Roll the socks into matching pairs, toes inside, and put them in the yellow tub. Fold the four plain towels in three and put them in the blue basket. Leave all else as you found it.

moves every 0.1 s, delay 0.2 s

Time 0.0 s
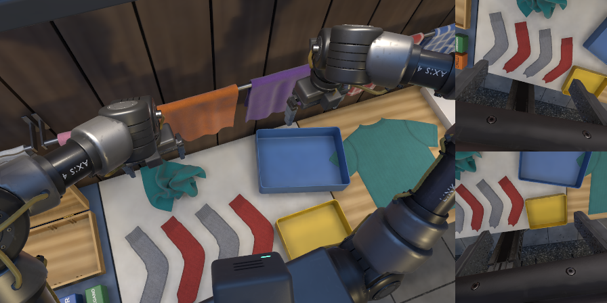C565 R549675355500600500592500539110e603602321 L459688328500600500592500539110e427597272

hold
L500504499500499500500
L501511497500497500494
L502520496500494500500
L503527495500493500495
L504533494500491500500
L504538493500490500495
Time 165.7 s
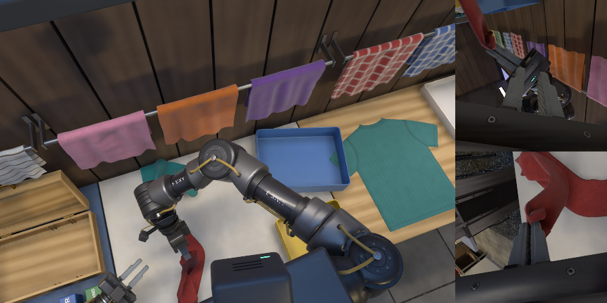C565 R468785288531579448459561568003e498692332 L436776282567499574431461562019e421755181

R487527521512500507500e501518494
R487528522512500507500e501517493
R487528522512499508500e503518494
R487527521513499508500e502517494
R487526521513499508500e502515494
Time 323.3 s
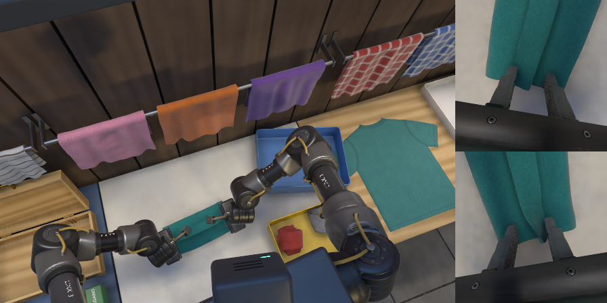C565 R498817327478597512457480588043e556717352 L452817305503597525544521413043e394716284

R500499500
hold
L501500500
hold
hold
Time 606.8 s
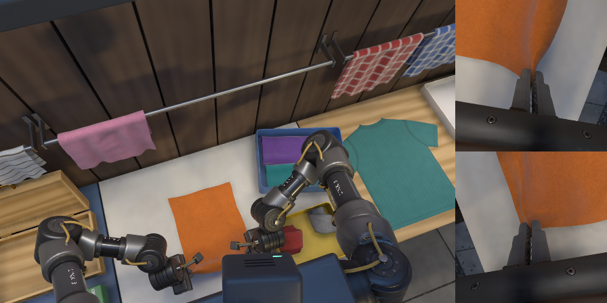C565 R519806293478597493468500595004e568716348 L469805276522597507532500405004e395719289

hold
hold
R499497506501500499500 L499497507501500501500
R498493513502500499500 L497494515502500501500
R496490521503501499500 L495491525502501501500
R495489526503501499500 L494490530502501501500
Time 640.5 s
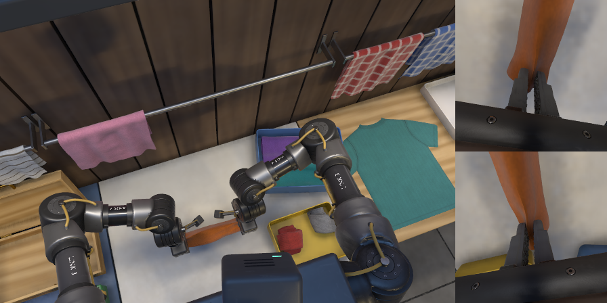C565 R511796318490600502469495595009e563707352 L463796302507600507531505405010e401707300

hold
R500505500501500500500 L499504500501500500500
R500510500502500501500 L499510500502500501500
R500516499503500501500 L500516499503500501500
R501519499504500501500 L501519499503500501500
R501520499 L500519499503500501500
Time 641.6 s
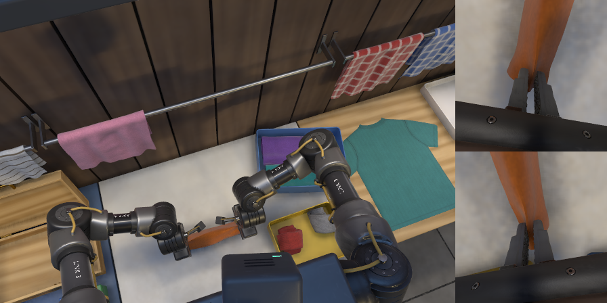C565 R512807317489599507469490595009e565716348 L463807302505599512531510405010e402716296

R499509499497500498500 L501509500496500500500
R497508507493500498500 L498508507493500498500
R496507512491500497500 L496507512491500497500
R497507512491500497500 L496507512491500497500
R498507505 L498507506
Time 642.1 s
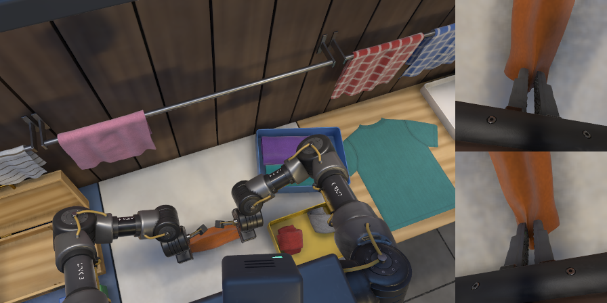C565 R512812316492600503469494595009e564719346 L464812300505600508531506405010e403719295

R500507500500500499500 L500507500499500500500
R501506496503500500500 L502506496501500502500
R502505496503500500500e496502499 L502505495502500502500
R501503498502500500500
R500501500
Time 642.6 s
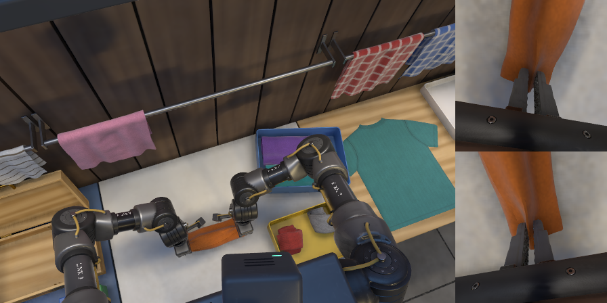C565 R511815318495600497469501595009e563720346 L463815303506600501531499405010e404720295

hold
hold
hold
R501495500 L500495500
R500490500 L499490500501500500500e499492504
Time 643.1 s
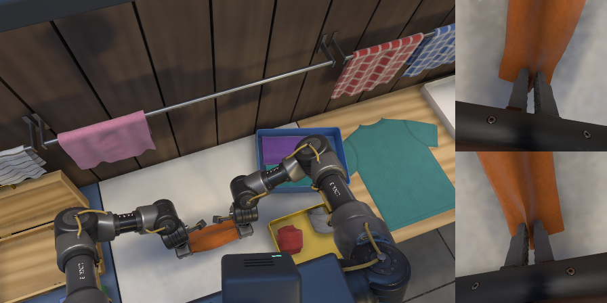C565 R511816318495600499469500595009e563719346 L463816302505600502531500405010e404720295

R500484500501500501500 L499484500
R500481500 L500481500501500500500
R500479500502500501500 L500479500502500500500
R500479500 L500479500
R500482500501500501500 L500482499501500500500
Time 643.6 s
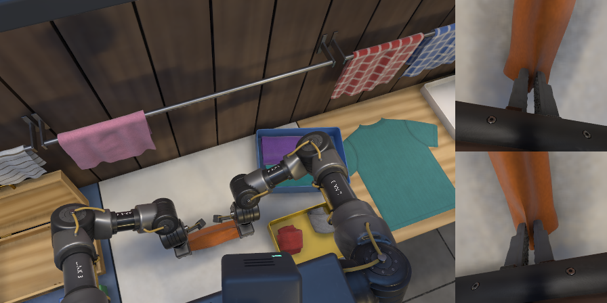C565 R511810318494600500469499595009e563716348 L463810302506600503531501405010e403716296

R500487500 L500486500501500500500
R500493500 L500493500
L500497500
hold
hold
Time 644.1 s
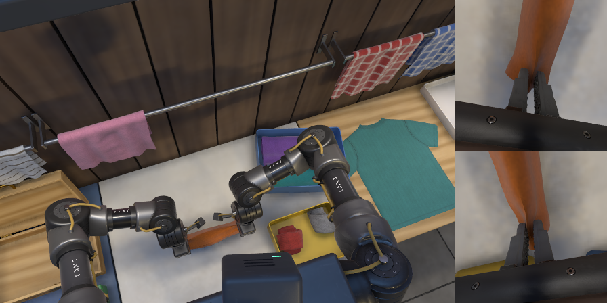C565 R511803317493600501469497595009e563712350 L463803302506600506531504405010e402712298

hold
L500500500500500500509
hold
L500500500500500500509
hold
L500500500500500500509
hold
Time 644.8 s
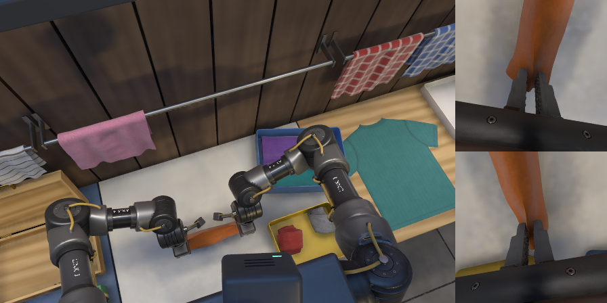C565 R511803317493600501469497595009e563712350 L463802302506600505531503405013e402712298

L500500500500500500509
hold
L500500500500500500509
R500499500501500501500
hold
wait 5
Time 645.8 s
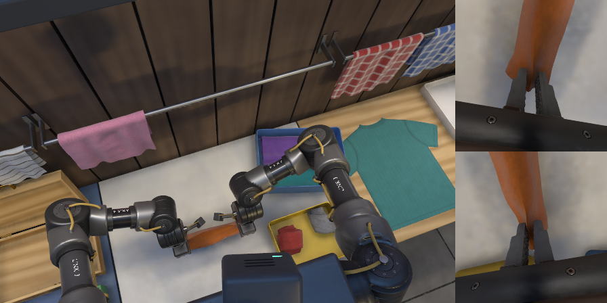C565 R511802318492600502469496595009e563712350 L463803302506600505531503405013e402712298

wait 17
R500503500 L500502500
R500506500 L500505500
R500508500 L500507499
R500507500 L500507499
L500505499
L500502500
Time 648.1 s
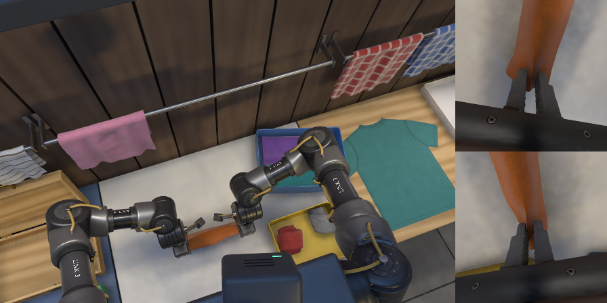C565 R511805318492600502469496595009e564714349 L463805302506600505531503405013e402714297

hold
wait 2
L500500500500500500515
L500500500500500500503
R500500500
hold
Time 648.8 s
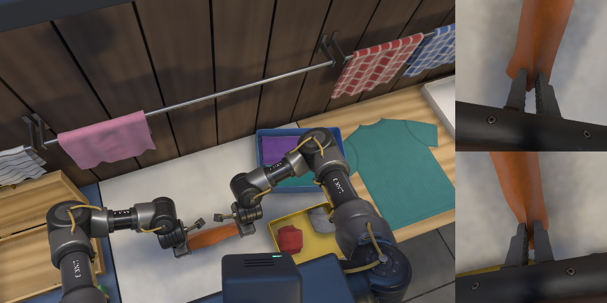C565 R511805318492600502469496595009e564714349 L463806302506600505531503405015e402714297

hold
hold
hold
R500504500 L500502500500500500504
R500507500499500499500 L500504499500500500511
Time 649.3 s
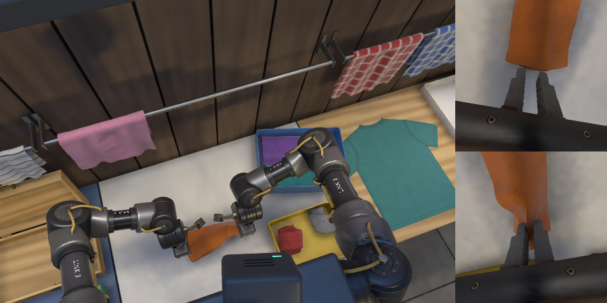C565 R511805318492600502469496595009e564714349 L463806302506600505531503405016e402714297

R501511499 L500507499499500500500
R500514499 L500509499499500500508
R500517499500500499500 L500511499499500500500
R500518499499500499500 L500512499499500500507
R501517500 L500512499498500500500
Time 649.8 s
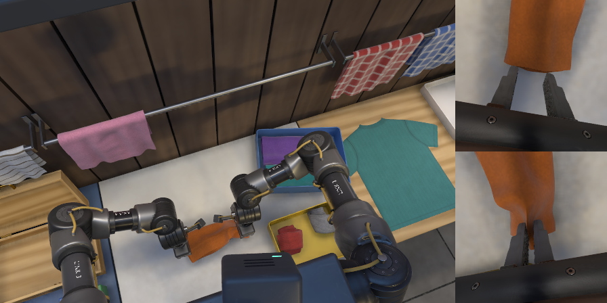C565 R511811317493600500469497595009e564717348 L463809302506600504531502405035e402716296

R501516500499500499500 L499511499498500501504
R501513500e497505497 L500508499
R500510499e497503498 L500506499
hold
hold
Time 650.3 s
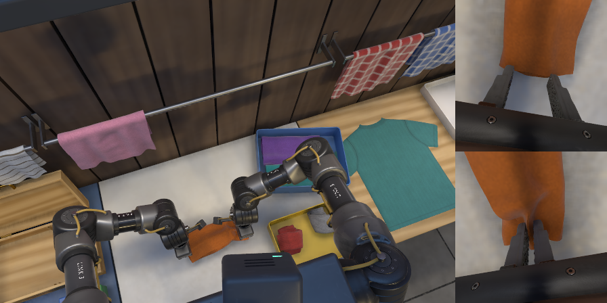C565 R511819317495600499469500595009e563721345 L463814301505600502531500405046e404719295

R500501500
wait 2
L505501499
L511502498e510501505
L514504497
L513505497
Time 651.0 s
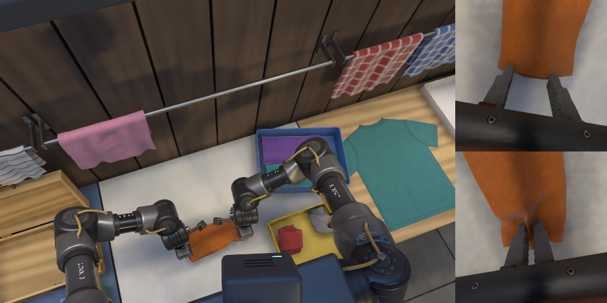C565 R511819317495600499469500595009e563721345 L464815301505600502531500405046e404720295

L510508497
L505511498
L502512499
L501510500
L501506500
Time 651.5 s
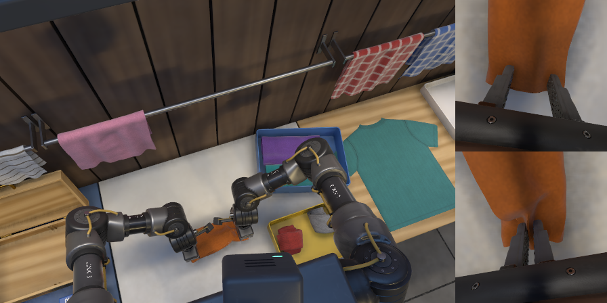C565 R511819317495600499469500595009e563721345 L469819300505600502531500405046e410723296

hold
hold
L500501500500500500497
hold
hold
hold
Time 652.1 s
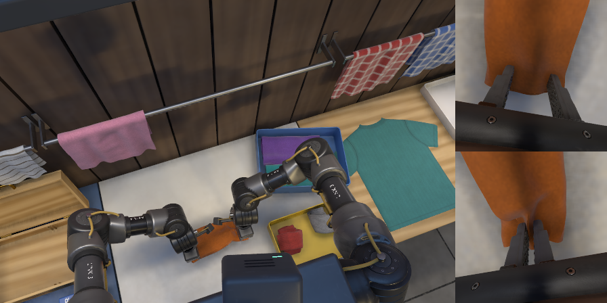C565 R511819317495600499469499595009e563721345 L469821300505600502531500405046e410724295

L500501499500500500493
hold
L500501500500500500492
hold
L500500500500500500492
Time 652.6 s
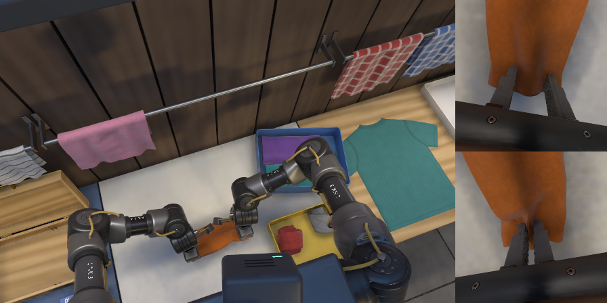C565 R511819317495600499469499595009e563721345 L469821300505600502531501405031e410724295

hold
hold
L499501499499500500490
L499501499499500500490
hold
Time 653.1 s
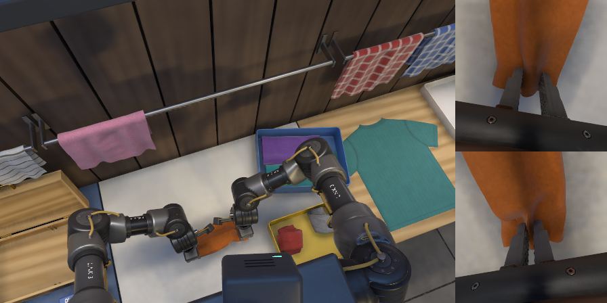C565 R511819317495600499469500595009e563721345 L469820300505600502531501405018e410724295

L500501500500500500500
L499500500500500500491
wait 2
L500501499
L500501499500500500493
L500500499500500500493
hold
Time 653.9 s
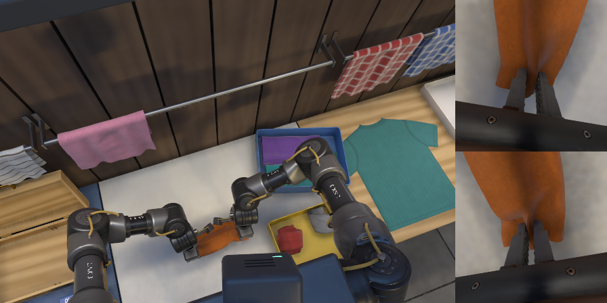C565 R511819317495600499469499595009e563721345 L469820300505600502531500405014e410724295

hold
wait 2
R500497500 L499496500
R500492500 L498490500
R500486500499500501500 L496484501500500499500
R500482500 L496480502
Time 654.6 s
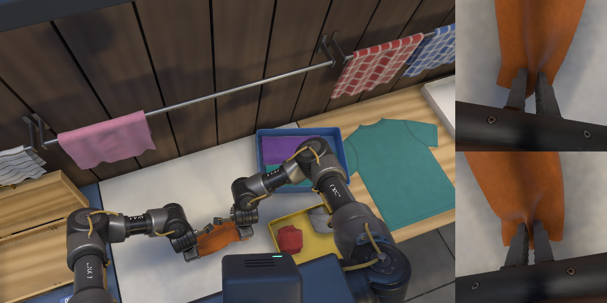C565 R511818317495600499469499595009e563721345 L469818300505600502531500405013e409723296

R500479500 L496478502500500499500
R499478500500500501500 L496477502500500499500
R500477500 L496476502501500499500e492482507
R500476500501500501500 L496476501
R500476500502500502500 L496476501502501500500
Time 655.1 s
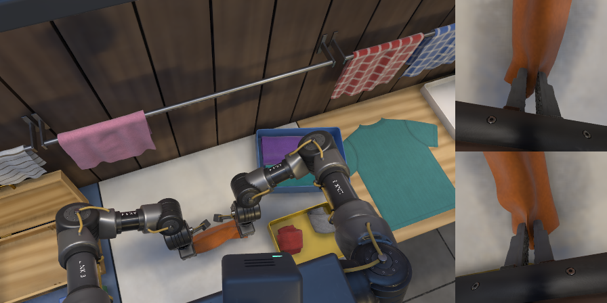C565 R511808317493600498469500595009e564716348 L467808301507600502531500405013e406718297

R501476500503500502500 L496476502503500500500
R501479500503500501500 L497479502503500500500
R500483500502500501500 L497484501503500500500
R500491500 L498491500
hold
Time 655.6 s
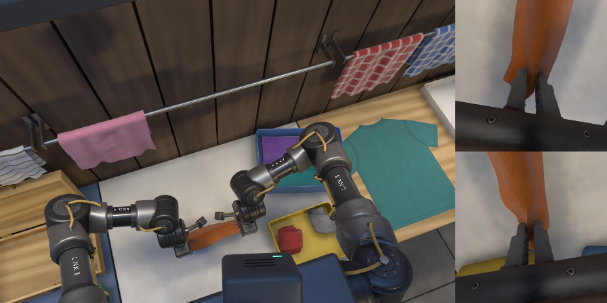C565 R512797317491600502470495595009e564710351 L465797302507600507531504405013e403710300

hold
hold
R500500500
L500501500
R500504500 L500506500
R500509500500500499500 L500512500499500501500
